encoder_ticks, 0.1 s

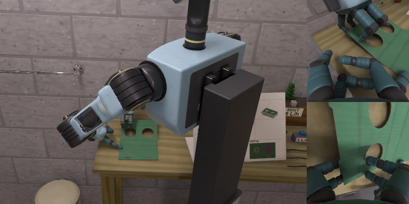R joints 67 17 -109 59 -81 58 82, 465 -89 15, -18 16 -97, -71 66 24, 30, tips 19 -23 109, 19 23 109, -19 23 109, -19 -23 109. L joints 42 22 -79 53 133 -42 -22, 475 -1 24, 6 -84 -54, -99 0 -11, 25, tips 19 -25 104, 19 -66 131, -19 22 85, -19 100 107. Torso joints 875. Base. Camera -484 728 927, 59 -62 -52, -71 -71 4
2805,2246,809,2719,1122,2708,2978,30,19,-23,109,19,23,109,-19,23,109,-19,-23,109,2521,2296,1147,2648,3563,1576,1801,25,19,-25,104,19,-66,131,-19,22,85,-19,100,107,875,0,0,2048

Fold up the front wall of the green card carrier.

2897,2258,725,2899,975,2691,3223,30,19,-23,109,19,23,109,-19,23,109,-19,-23,110,2489,2290,1182,2639,3569,1595,1710,25,19,-25,104,19,-66,131,-19,22,85,-19,85,120,874,0,0,2048
